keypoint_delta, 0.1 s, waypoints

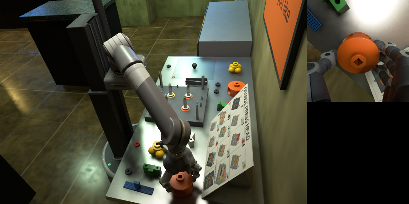R -4 807 485, 0 100 0, 82 0 57, 92, tips 0 -58 176, 30 43 178, 0 58 178, -30 43 178. Base. Camera 863, -9 63 77, 99 14 0

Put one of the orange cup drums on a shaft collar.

R500482500512499507489500491t500509500m500485499r500499500 B500500500
